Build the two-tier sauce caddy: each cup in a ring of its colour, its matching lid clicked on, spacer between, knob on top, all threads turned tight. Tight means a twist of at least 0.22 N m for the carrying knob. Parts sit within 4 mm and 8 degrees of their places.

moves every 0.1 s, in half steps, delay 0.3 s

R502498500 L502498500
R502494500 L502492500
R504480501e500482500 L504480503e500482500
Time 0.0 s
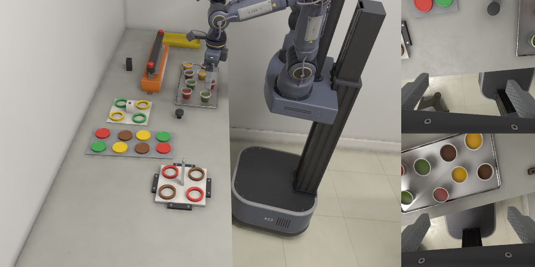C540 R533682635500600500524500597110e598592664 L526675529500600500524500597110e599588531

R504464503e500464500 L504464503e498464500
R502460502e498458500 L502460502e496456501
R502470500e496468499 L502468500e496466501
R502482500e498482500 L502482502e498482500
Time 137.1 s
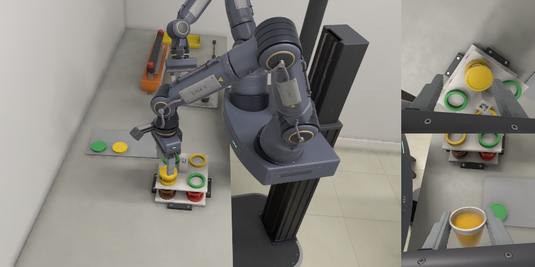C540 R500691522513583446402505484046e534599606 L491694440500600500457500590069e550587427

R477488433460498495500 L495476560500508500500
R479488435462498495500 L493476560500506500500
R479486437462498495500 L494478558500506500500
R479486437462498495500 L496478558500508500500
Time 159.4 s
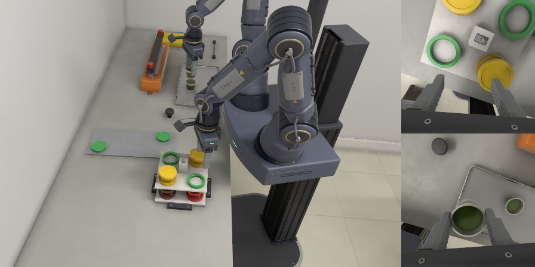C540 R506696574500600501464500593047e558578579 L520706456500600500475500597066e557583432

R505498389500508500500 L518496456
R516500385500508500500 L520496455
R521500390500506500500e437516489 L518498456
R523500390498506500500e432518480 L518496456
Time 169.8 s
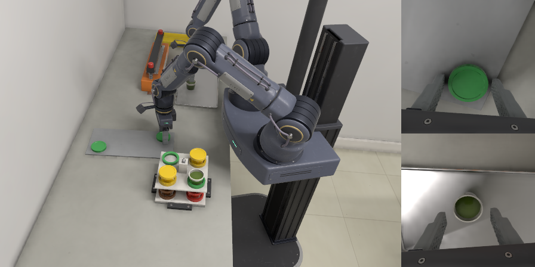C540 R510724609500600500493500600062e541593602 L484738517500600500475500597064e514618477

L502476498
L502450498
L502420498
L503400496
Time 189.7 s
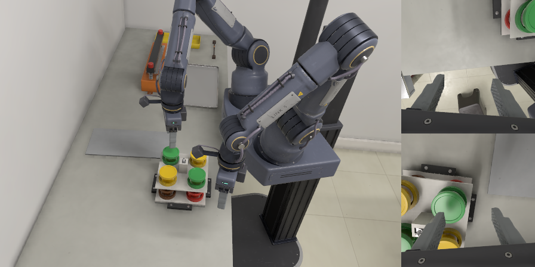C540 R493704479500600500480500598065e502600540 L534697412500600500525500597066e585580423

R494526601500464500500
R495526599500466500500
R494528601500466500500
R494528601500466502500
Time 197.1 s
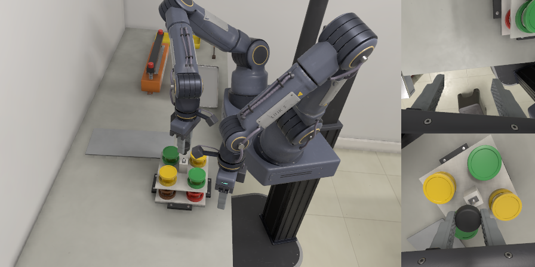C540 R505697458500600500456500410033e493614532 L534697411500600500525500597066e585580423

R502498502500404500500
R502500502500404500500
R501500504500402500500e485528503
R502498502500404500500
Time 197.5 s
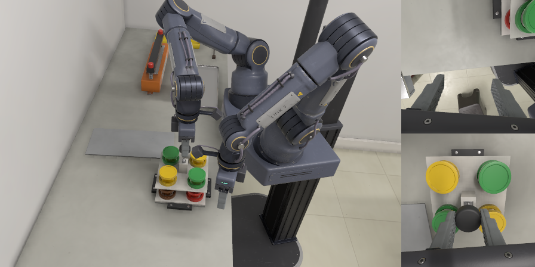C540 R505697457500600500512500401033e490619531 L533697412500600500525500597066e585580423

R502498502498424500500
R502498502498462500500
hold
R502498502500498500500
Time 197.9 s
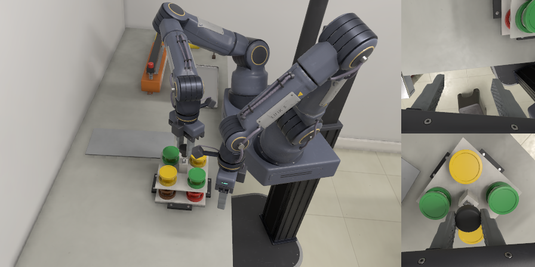C540 R505697457500600500574500432033e487624531 L534697412500600500525500597066e585581423

hold
hold
R502510502
R500520502502500502500
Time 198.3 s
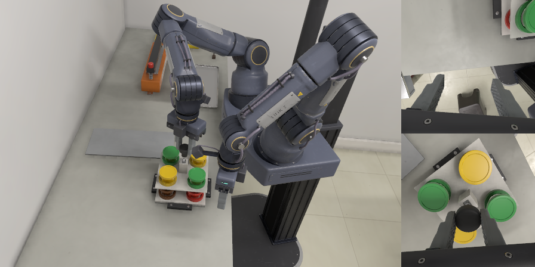C540 R505697457500600500584500446033e487625532 L534697412500600500525500597066e585581423

R500522502
R502516500
R502514502
R502514502
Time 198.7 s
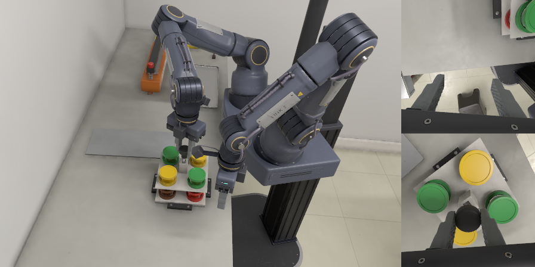C540 R505699457500600500584500446033e487626531 L534697412500600500525500597066e585581423

hold
R502506502
hold
hold
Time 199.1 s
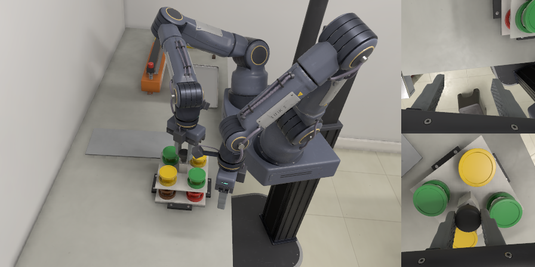C540 R505703457500600500584501446033e486627531 L534697412500600500525500597066e585580423

R502506502500546500500e500500500
R502506502498590500500
R502506502498612500500
R502506502500612500500e511480496
R502506502500614500500
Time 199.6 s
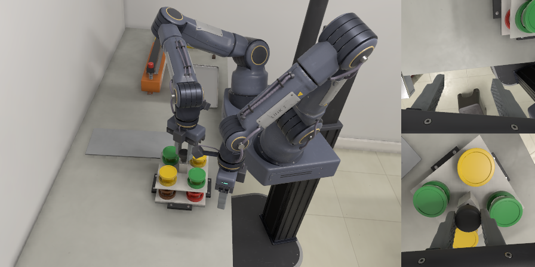C540 R505703457500600500578501437033e486627530 L534697412500600500525500597066e585581423

R502506502498610500500
R502506502500610500500e513478494
R502506502500614500500
R502506502498614502500
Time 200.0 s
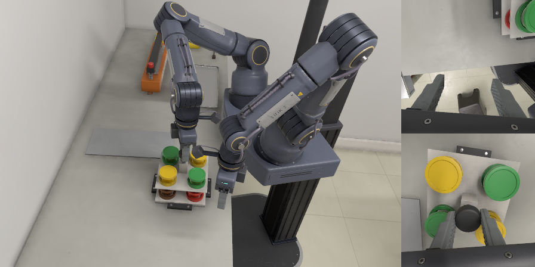C540 R505703457500600500508500400033e489622530 L534697412500600500525500597066e585581423

R502506502500612502500e516478493
R502506502500612502500
R502506502498610502500
R502506502498612502500
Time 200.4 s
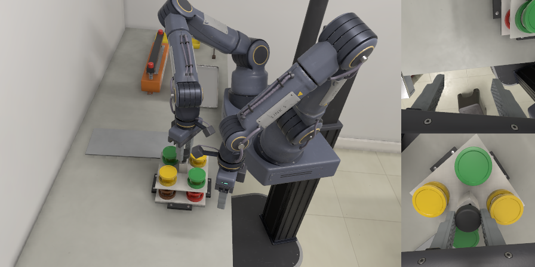C540 R505703457500600500433500426033e493616528 L534697412500600500525500597066e585580423

R502506502500614502500
R502506502500612502500e522478488
R502506502500612502500
R502506502500612502500
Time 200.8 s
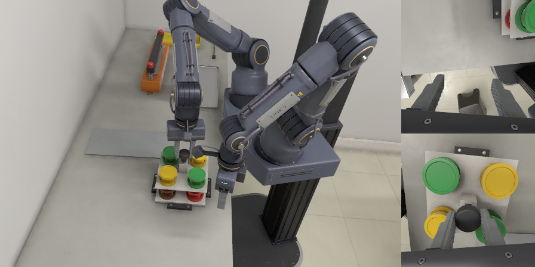C540 R505703457500600500400500497033e497610527 L534697412500600500525500597066e585580423

R502506502500614502500
R502506502500614502500e527480483
R502506502500614500500
R502506502500612500500
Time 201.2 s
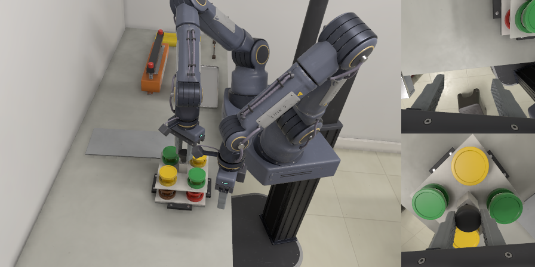C540 R505703457500600500429500570033e503605525 L534697412500600500525500597066e585580423

R502504502500612500500
R502504502500614500500
R502504502500614500500e532486481
R502504502500610500500
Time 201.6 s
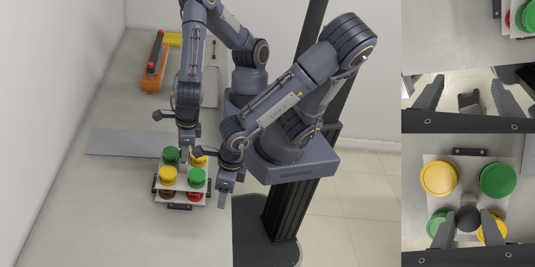C540 R505703457500600500502500600033e509600522 L534697412500600500525500597066e585580423

R502504502500610500500
R502504502500614500500
R502504502500614500500
R502506502500612500500e568486459
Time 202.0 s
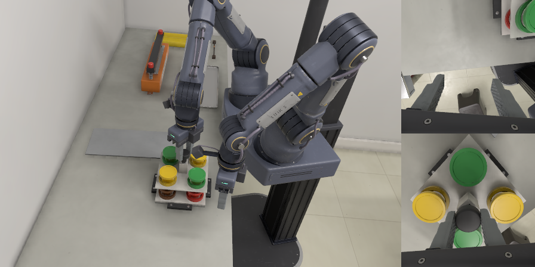C540 R505703457500600500574500567033e516596518 L534697412500600500525500597066e585580423

R502506502500608500500e593490443
R501506504500602500500e616502427
R501506504500592500500e633522414
R502506502500574502500e624538418
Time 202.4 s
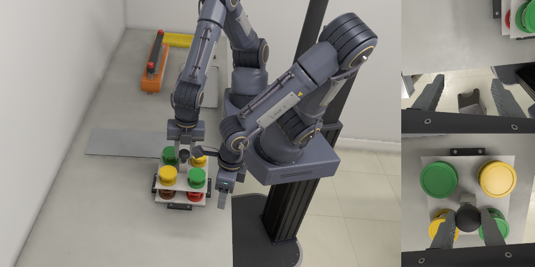C540 R505703457500600500600500493033e526593512 L533697412500600500525500597066e585580423

R502504502500538502500e572530452
hold
hold
hold
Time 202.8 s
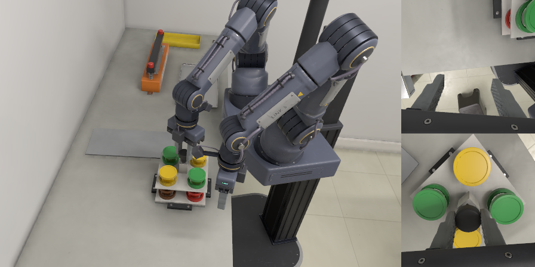C540 R505703457500600500574500433033e552596497 L534697411500600500525500597066e585580423

R502504502500502500513
hold
hold
hold
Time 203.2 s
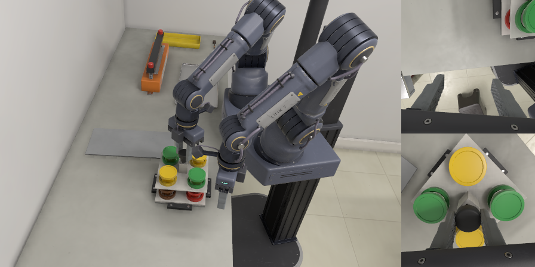C540 R505703457500600500571500430033e555597495 L534697412500600500525500597066e585580423

hold
hold
R502498502500482500500e505502497
R500498500500442500500e498500500
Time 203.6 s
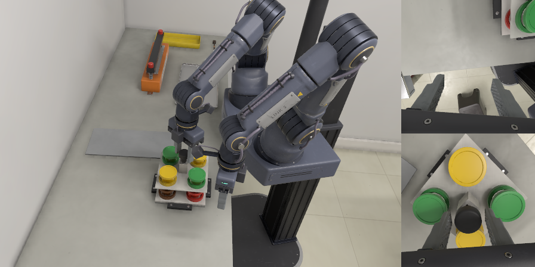C540 R505704457500600500571500429046e555598495 L534697411500600500525500597066e585580423

R500498500500406500500
R502498502500394500500
R501498504500388500500
R501500504500388500500
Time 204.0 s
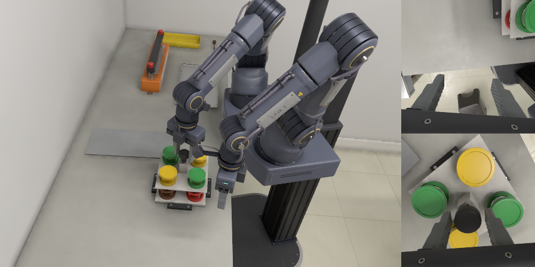C540 R505704456500600500587500451046e555598495 L534697411500600500525500597066e585580423

R502500502500390500500
R502498502500390500500
R502498502500388500500
R502498502500390500500
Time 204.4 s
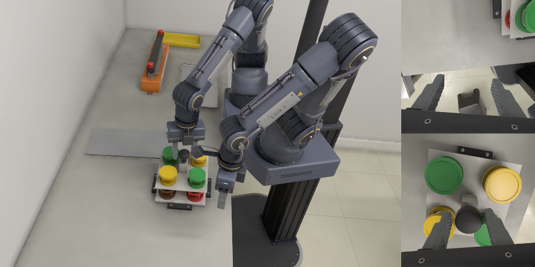C540 R505704457500600500596500529046e547595500 L534697412500600500525500597066e585580423

R502500502500390500500
R502498502500390500500
R502498502500390500500
R502500502500390500500
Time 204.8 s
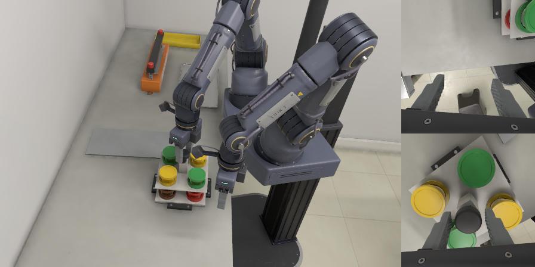C540 R505704457499600500544500590046e539593505 L534697412500600500525500597066e585580423

R502500502500390500500
R502498502502390500500
R502498502502392500500
R502498502500390500500
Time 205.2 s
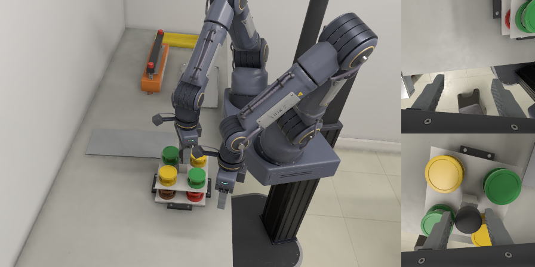C540 R505704457499600500464500593046e530593510 L534697411500600500525500597066e585580423

R502500502500388500500
R502500502500392500500
R502500502500392500500
R502498502500390500500
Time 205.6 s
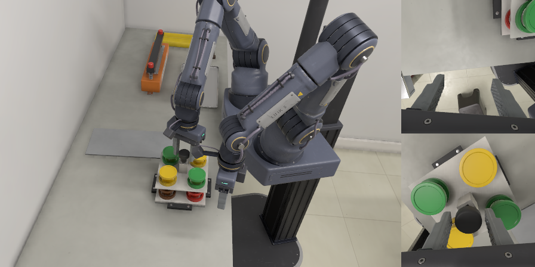C540 R505703457499600500408499538046e522594514 L534697411500600500525500597066e585580423

R502498502502392500500
R500498502502390500500
R502500502500388500500
R502500502500390500500
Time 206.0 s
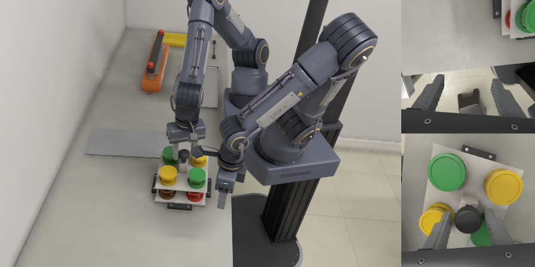C540 R505703457499600500408500460046e514597519 L534697412500600500525500597066e585580423

R501500504500390500500
R502498502500390500500
R502498502500390500500
R502500502500388500500
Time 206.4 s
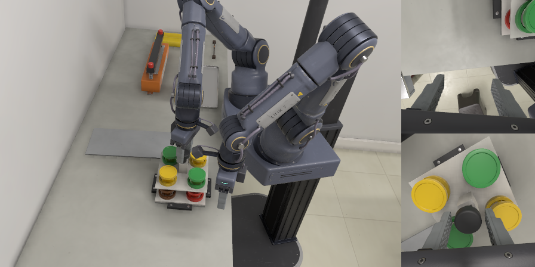C540 R505704457499600500466500406046e507602522 L534697412500600500525500597066e585580423

R502500502500390500500
R502500502500390500500
R502498502500408500500
R502498502500450500500
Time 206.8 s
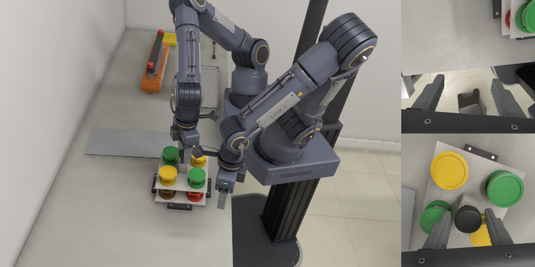C540 R505704457499600500545500411046e501606525 L534697411500600500525500597066e585580423

R502498502500484500500
hold
hold
hold
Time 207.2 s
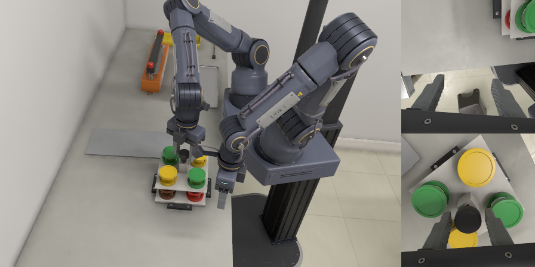C540 R505703457500600500584500446046e497611527 L534697412500600500525500597066e585580423

hold
R501500504
hold
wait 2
R502498502500500500480
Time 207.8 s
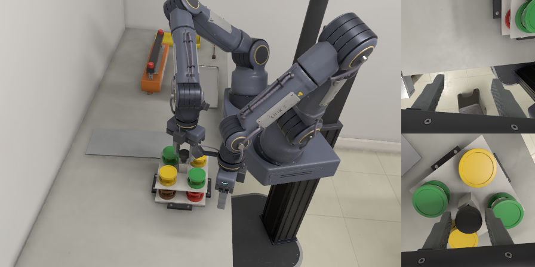C540 R505704457500600500584501446046e497611527 L534697411500600500525500597066e585580423

hold
hold
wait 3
R499498504500518500500
R499498504500558500500
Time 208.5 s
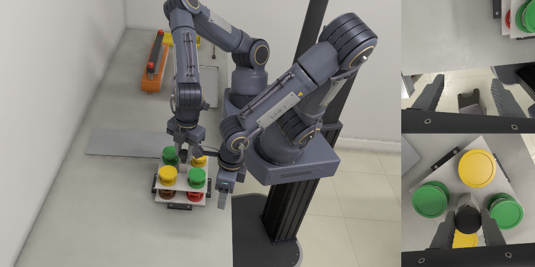C540 R505704457500600500584500446034e497611527 L534697411500600500525500597066e585580423

R499498504500594500490
R499498504500610500500
R499498504500612502500
R499498504500612502500
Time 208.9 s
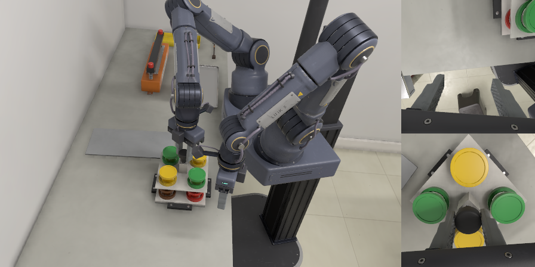C540 R505704457500600500567500425034e498609526 L534697411500600500525500597066e585580423

R499498504500610500500
R499498504500612502500
R499498504500612502500
R499498506500612502500
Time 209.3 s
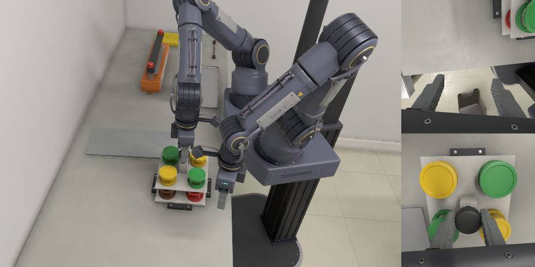C540 R505704457500600500492500400034e504604524 L534697411500600500525500597066e585580423

R499498506500612502500
R499498506500614502500
R499498506500610502500
R499498506500612502500
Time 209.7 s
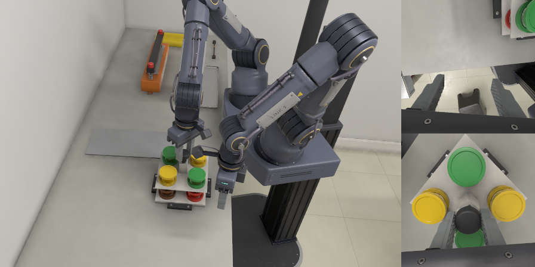C540 R505704457500600500422500438034e510600521 L534697411500600500525500597066e585580423

R499498506500614502500
R501498506500614500500
R501498506500612500500
R501498506500610500500
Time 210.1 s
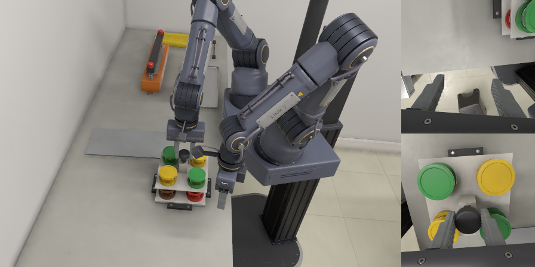C540 R505704456500600500401500513034e517596517 L534697411500600500525500597066e585580423

R501498506500612500500
R501498504500612500500
R501498504500612500500
R501498504500614500500
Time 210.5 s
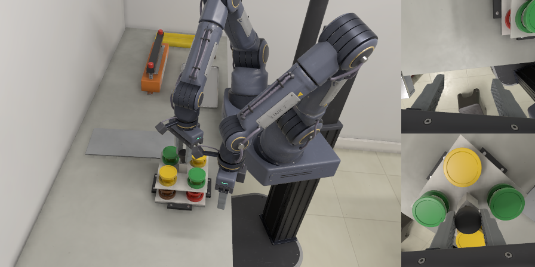C540 R505704457500600500442500581034e525594513 L534697411500600500525500597066e585580423

R501498504500612500500
R501498504500612500500
R501498504500612500500
R501498504500612500500
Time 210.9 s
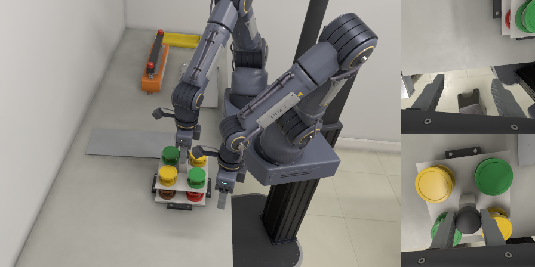C540 R504704457500600500518500598034e534593508 L534697412500600500525500597066e585580423

R502498502500612500500
R502496502500612500500
R502496502500610500500
R500496502500608500500
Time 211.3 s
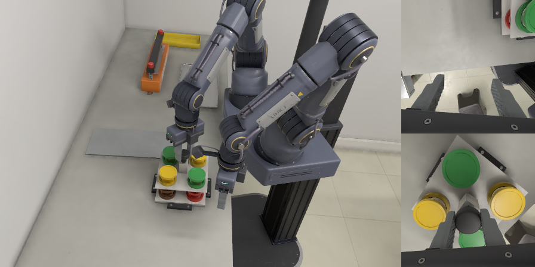C540 R505704457500600500585500553034e542593503 L534697411500600500525500597066e585580423

R500496502500610500500
R500498502500608500500e546524470
R500496502500594500500e555532463
R500496502500552500500
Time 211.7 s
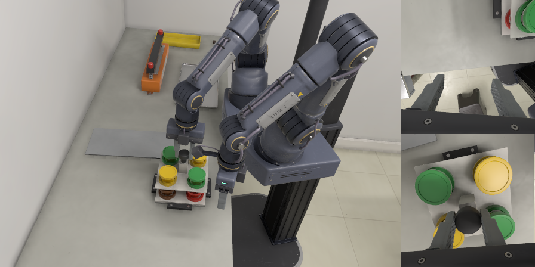C540 R505704457500600500597500475034e551596497 L534697411500600500525500597066e585580423

hold
hold
R500496502500500502512
hold
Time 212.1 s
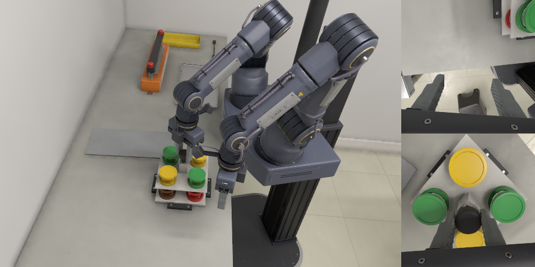C540 R505704457500600500571500429034e560601491 L534697411500600500525500597066e585580423

hold
R500496502500498500500
hold
hold
R502500502500496500500
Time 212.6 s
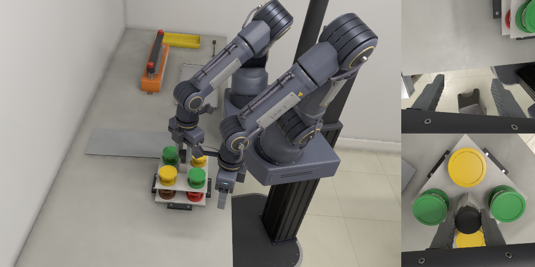C540 R505704457500600500570500429038e560601491 L534697411500600500525500597066e585580423

R502500502500464500500
R502498502500420500500
R501498504500396502500
R502498502500388502500
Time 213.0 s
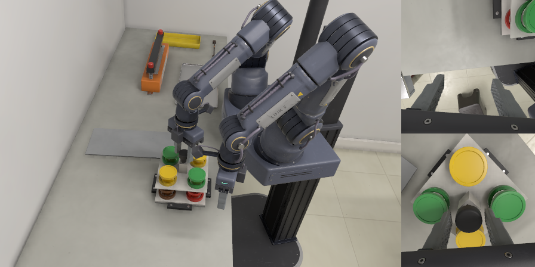C540 R504704457500600500573500432046e560601491 L534697411500600500525500597066e585580423

R502500502500390500500
R502498502502390500500
R500498502500390500500
R502498502500388500500
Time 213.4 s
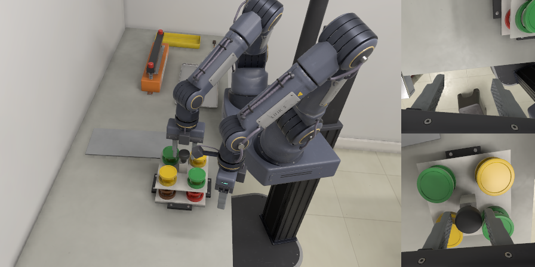C540 R505704457499600500600501500046e553597496 L534697412500600500525500597066e585580423

R502498502500390500500
R502498502500392500500
R502498502500392500500
R502500502502388500500
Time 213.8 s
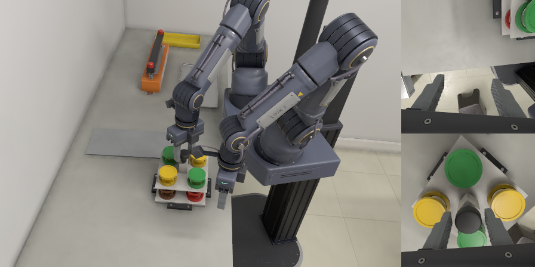C540 R505704457499600500568500573046e544594501 L534697412500600500525500597066e585580423

R502500502502392500500
R502498502500390500500
R501498504500388500500
R501498504500392500500
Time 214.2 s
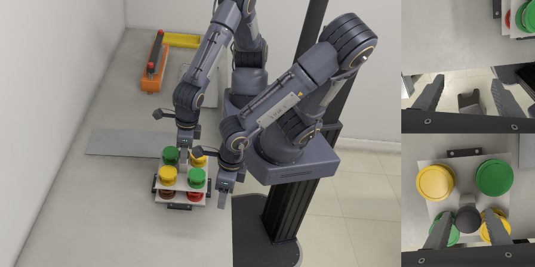C540 R505704457499600500495499600046e536593507 L534697412500600500525500597066e585580423

R502498502500390500500
R502500502502390500500e467508516
R502500502502390500500
R502500502500390500500
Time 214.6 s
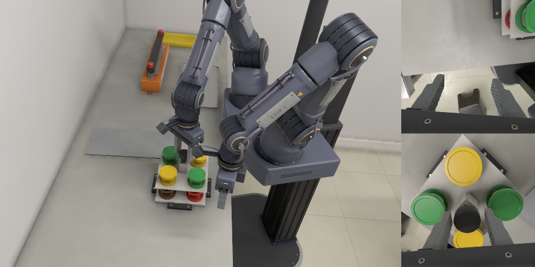C540 R505703457499600500424500565046e528593512 L534697412500600500525500597066e585580423

R502498502500392500500
R502498502500388500500
R502498502500390500500
R502500502502390500500
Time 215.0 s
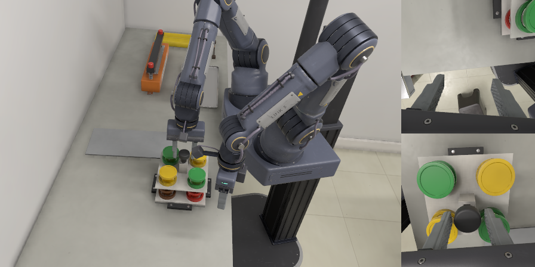C540 R504704457499600500401499489046e520595516 L534697411500600500525500597066e585580423

R502500502502392500500
R502498502500390500500
R502498502500390500500
R502500502500388500500
